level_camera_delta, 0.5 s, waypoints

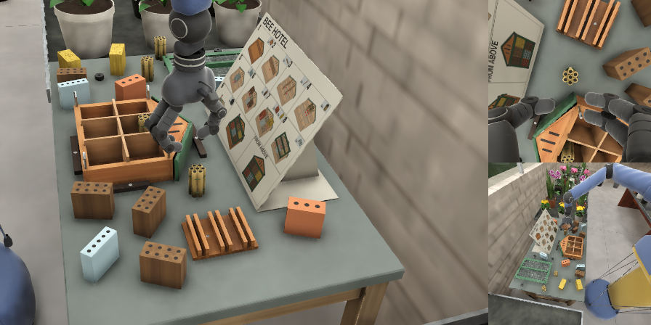R -73 641 920, -1 100 1, -81 0 -58, 46, tips 0 -35 159, 15 33 160, -15 34 160. Base. Camera 754, 4 60 80, 100 -7 0

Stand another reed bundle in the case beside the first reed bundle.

R525532468500501499500t500500500i500500500m500500500 B500500500
